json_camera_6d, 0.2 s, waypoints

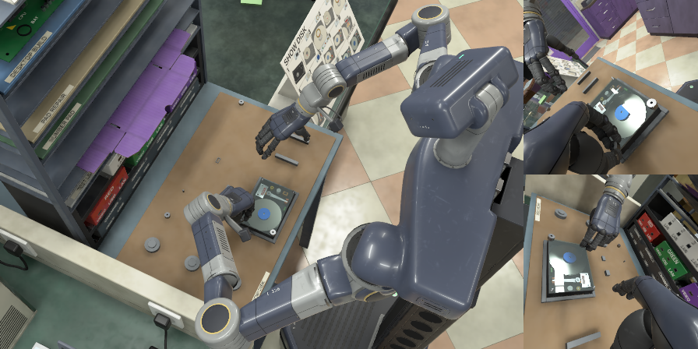R 63 -75 1613, -3 48 87, -91 35 -22, 96, tips 15 -18 120, 21 111 122, 4 112 122, -12 113 119, -28 108 99. L -55 115 1567, -3 49 87, -63 67 -39, 6, tips 15 -36 124, 24 -57 126, 6 -56 125, -10 -40 62, -21 -40 56. Base. Camera 2359, 3 -48 -88
{"right": {"position": [0.063, -0.075, 1.613], "rotation": [0.418, 0.800, -0.430, -0.908, 0.354, -0.223], "gripper": 0.096, "thumb": [0.015, -0.018, 0.120], "index": [0.021, 0.111, 0.122], "middle": [0.004, 0.112, 0.122], "ring": [-0.012, 0.113, 0.119], "little": [-0.028, 0.108, 0.099]}, "left": {"position": [-0.055, 0.115, 1.567], "rotation": [0.776, 0.563, -0.286, -0.630, 0.668, -0.395], "gripper": 0.006, "thumb": [0.015, -0.036, 0.124], "index": [0.024, -0.057, 0.126], "middle": [0.006, -0.056, 0.125], "ring": [-0.010, -0.040, 0.062], "little": [-0.021, -0.040, 0.056]}, "base": [0.000, 0.000, 0.000]}

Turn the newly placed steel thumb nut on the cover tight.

{"right": {"position": [0.062, -0.075, 1.613], "rotation": [0.418, 0.800, -0.430, -0.908, 0.354, -0.223], "gripper": 0.096, "thumb": [0.015, -0.018, 0.120], "index": [0.021, 0.114, 0.120], "middle": [0.004, 0.112, 0.122], "ring": [-0.012, 0.113, 0.119], "little": [-0.029, 0.110, 0.098]}, "left": {"position": [-0.055, 0.114, 1.566], "rotation": [0.454, 0.786, -0.420, -0.890, 0.384, -0.245], "gripper": 0.000, "thumb": [0.016, -0.048, 0.120], "index": [0.022, -0.049, 0.123], "middle": [0.006, -0.051, 0.123], "ring": [-0.010, -0.040, 0.059], "little": [-0.020, -0.039, 0.054]}, "base": [0.000, 0.000, 0.000]}
